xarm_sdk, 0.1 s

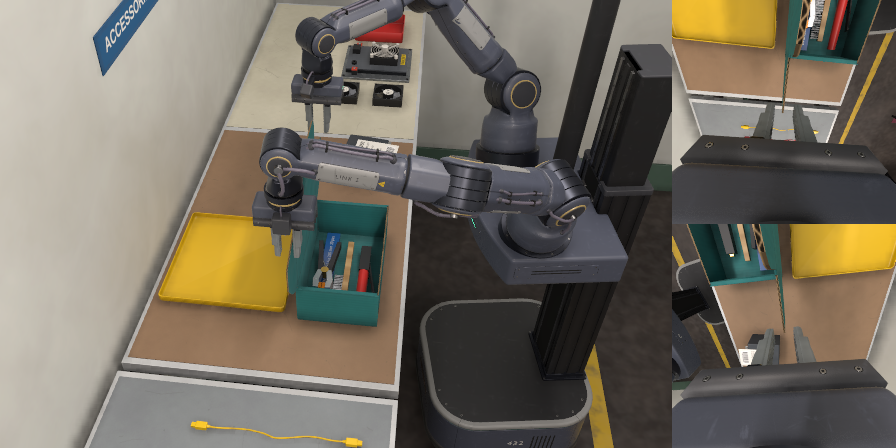R 546 -59 272, 0 0 -100, 98 -17 0, 26. L 611 347 270, 0 0 -100, -99 16 0, 25. Base. Camera 551 1307 1199, -2 -74 -67, -100 4 0
right.set_servo_cartesian([545.8, -58.8, 272.3, -179.8, 0.1, 80.0])
right.set_gripper_position(201)
left.set_servo_cartesian([611.1, 347.3, 270.0, 180.0, 0.1, -99.2])
left.set_gripper_position(194)
base.move(0.0, 0.0, 0.0)

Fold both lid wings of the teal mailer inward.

right.set_servo_cartesian([546.2, -58.9, 271.2, -179.8, 0.1, 80.0])
left.set_servo_cartesian([610.9, 347.1, 269.6, 180.0, 0.1, -99.2])
base.move(-0.1, 0.0, 0.0)
